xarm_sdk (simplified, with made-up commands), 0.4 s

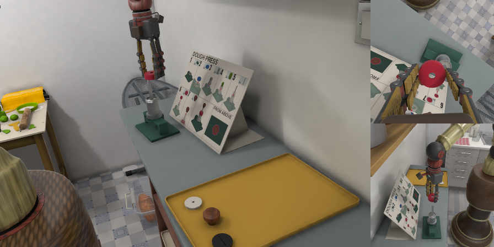R 492 481 250, 0 0 -100, -60 80 0, 55. Camera 260 -627 574, 26 86 -43, 94 -34 -11
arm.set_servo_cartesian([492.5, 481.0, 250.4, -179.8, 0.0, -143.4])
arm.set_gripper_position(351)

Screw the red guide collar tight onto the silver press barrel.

arm.set_servo_cartesian([486.4, 524.9, 247.1, -180.2, 0.1, -141.4])
arm.set_gripper_position(289)
